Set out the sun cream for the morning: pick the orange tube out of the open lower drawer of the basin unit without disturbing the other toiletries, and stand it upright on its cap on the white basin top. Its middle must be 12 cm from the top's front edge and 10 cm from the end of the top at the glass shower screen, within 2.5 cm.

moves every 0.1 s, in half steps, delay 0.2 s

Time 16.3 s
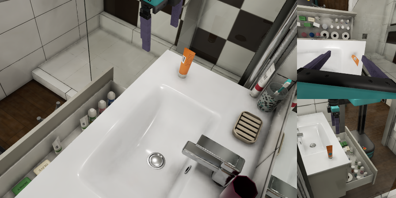C549 R526606406511599512562484577128e496543391

hold
hold
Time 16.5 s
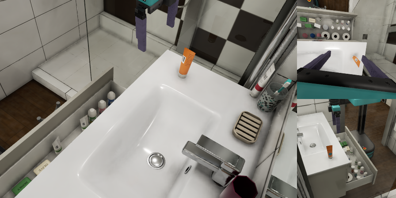C549 R524606406510599512562484577128e493543391

hold
hold
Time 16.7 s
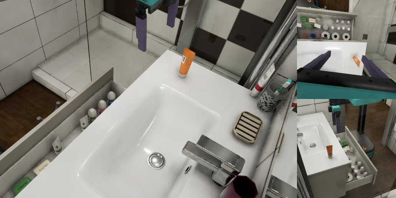C549 R524606406510599512562484577128e494543391

hold
hold
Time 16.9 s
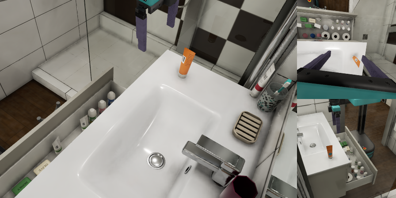C549 R524606406510599512562484577128e494543391

hold
hold
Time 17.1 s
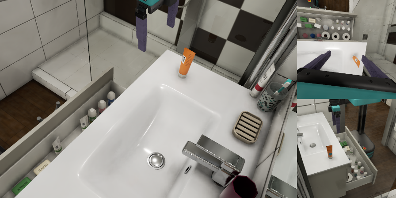C549 R524606406510599512562484577128e494543391

hold
hold
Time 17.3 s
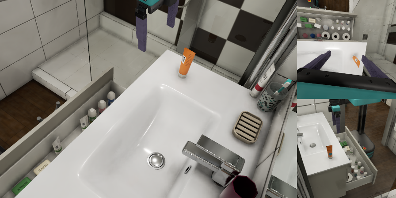C549 R524606406510599512562484577128e494543391

done
